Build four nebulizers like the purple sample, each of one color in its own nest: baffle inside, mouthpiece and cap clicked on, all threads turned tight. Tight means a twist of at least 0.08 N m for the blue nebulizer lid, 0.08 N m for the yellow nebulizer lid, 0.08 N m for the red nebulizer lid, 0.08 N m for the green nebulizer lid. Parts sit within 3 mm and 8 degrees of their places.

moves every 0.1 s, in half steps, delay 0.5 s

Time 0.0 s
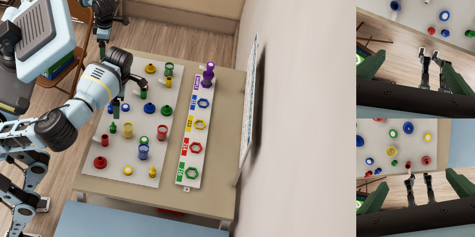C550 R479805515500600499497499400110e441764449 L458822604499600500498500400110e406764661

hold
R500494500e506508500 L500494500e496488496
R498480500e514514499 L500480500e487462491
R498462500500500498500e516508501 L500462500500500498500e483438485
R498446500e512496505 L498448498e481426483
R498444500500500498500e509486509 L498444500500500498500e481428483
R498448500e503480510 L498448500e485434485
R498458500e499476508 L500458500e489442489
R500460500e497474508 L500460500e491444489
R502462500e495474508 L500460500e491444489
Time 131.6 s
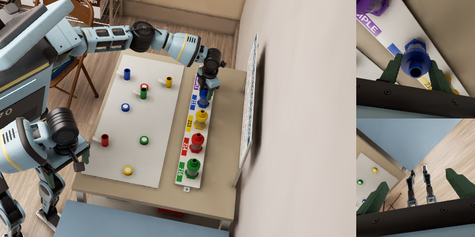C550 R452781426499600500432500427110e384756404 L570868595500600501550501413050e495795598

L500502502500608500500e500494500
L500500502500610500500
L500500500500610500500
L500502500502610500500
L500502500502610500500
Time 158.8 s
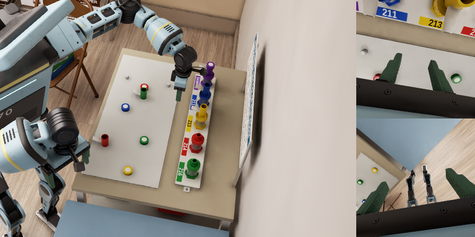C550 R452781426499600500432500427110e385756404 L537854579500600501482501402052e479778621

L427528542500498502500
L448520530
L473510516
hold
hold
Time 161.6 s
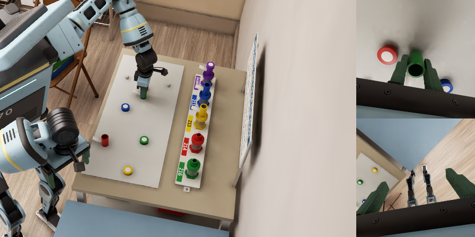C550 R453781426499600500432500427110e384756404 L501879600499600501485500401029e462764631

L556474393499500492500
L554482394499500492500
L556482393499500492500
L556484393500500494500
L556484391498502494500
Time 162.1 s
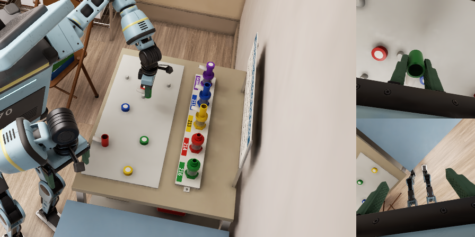C550 R452782426499600500432500427110e385756404 L506866590501600500484501401029e463765631

L556486391497502492500
L556486391499500492500
L556486391499500492500e555548410
L556486391497500492500
L556484391497500492500
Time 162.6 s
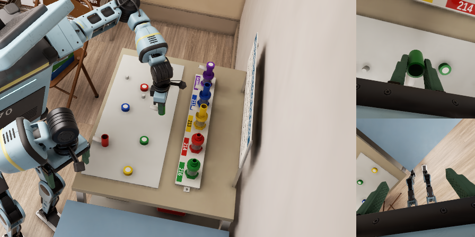C550 R452781426499600500432500427110e384756404 L521860561508600500484501401029e480780620

L554486394499500492500
L554486394499502492500
L552486398499502492500
L542490421e516500415
L530492444498500496500
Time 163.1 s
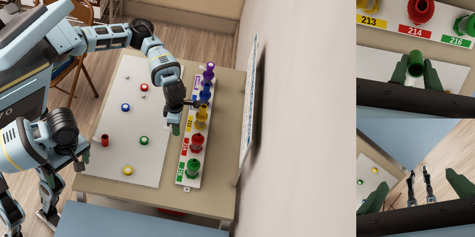C550 R452781426499600500432500427110e384756404 L538856529514599498484500401029e495794598

L516496471498500496500
hold
hold
hold
L500510502
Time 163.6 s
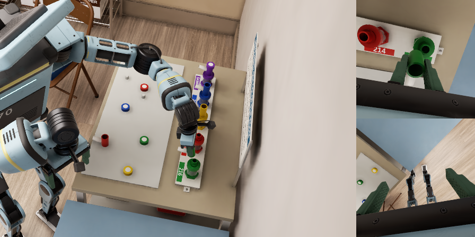C550 R453781425499600500432500427110e384756404 L552853502519598498483501401029e503799570

L500516502
L500516502
L502510500
L504506498
L506504498500500502500
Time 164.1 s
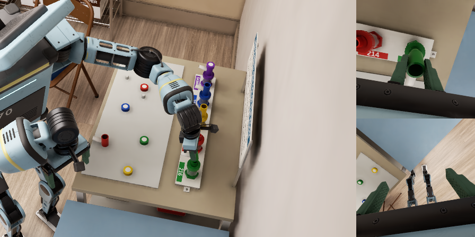C550 R452781426499600500432500427110e385756404 L554852499521598497483500401029e503799567

L506506500503498508500
L506508500503496518500
L506512500506498528500
L504516502507500534500
L502516502506500524500
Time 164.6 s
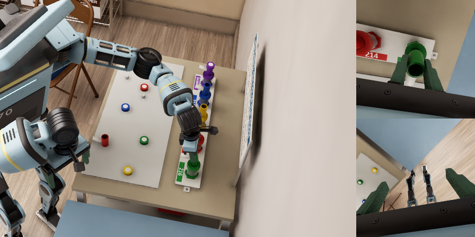C550 R452781426499600500432500427110e385756404 L554855499521598497483500401029e503800566

hold
hold
hold
L500494502
L500478502
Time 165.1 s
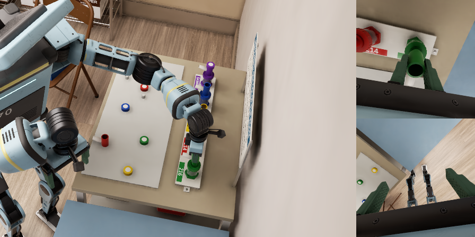C550 R452781426499600500432500427110e385756404 L555855498506600499484500401029e503799556

L502476500
hold
hold
L500500500
L500500500500500498500
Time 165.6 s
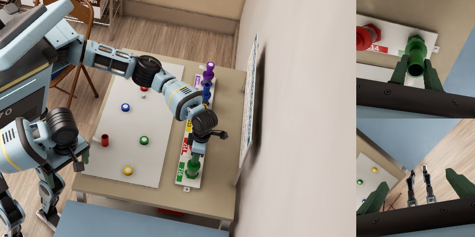C550 R452781426499600500432500427110e385756404 L556855498499600500485500401029e503798554

L498500500499500488500
L494502502496500476500
L490504503496500472500
L492502501496500476500
L494502498497500486500
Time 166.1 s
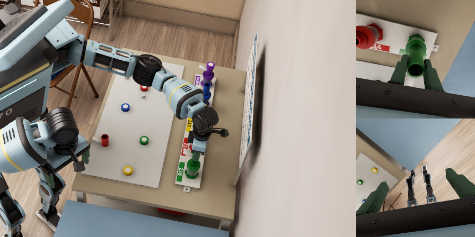C550 R452781426499600500432500427110e385756404 L556852498499600501485501401029e504797554

hold
hold
L502500500500500500500
hold
L500508500
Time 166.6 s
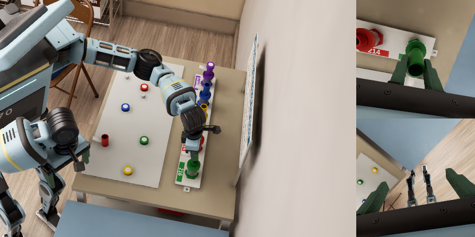C550 R452781426499600500432500427110e385756404 L554852499517598499485501401029e503799564

L500514500
L502516500
L502510500
L504506500
L506502500
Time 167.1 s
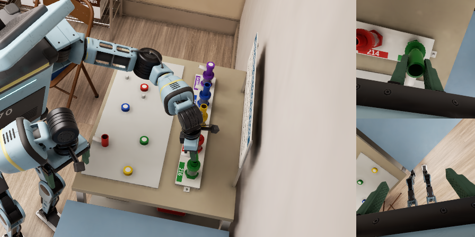C550 R452781426499600500432500427110e385756404 L554852499520598498485501401029e503799565

L506504500500500506500
L504506500503500514500
L504508500504500526500
L502508498505500534500
L500508498504500524500
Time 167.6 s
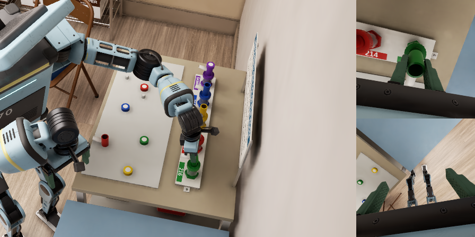C550 R452781426499600500432500427110e385756404 L555855499519598498485501401029e503800565

hold
L500504502
hold
L500506502
L500516500
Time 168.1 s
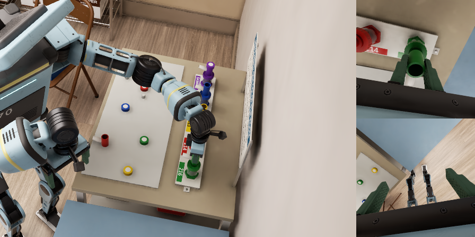C550 R452781426499600500432500427110e385756404 L556857498500600500485500401029e503800556

L500526500
L500536502
L500538502e498508496
L500538502
hold
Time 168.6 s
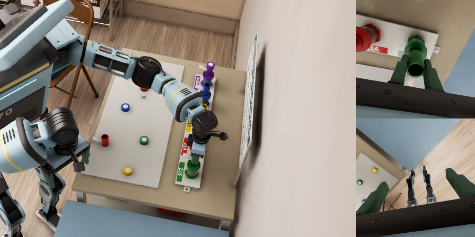C550 R452781426499600500432500427110e385756404 L556857498499600501485500401029e503799553

hold
hold
hold
L500514502
L500504502500500500517
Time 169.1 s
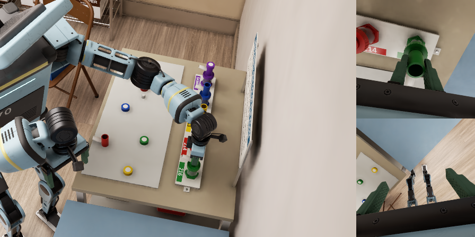C550 R452781426500600500432500427110e384756404 L555859498499600501485501401029e503800552

L500500502
hold
L500496500500500500500
hold
hold
L500502500
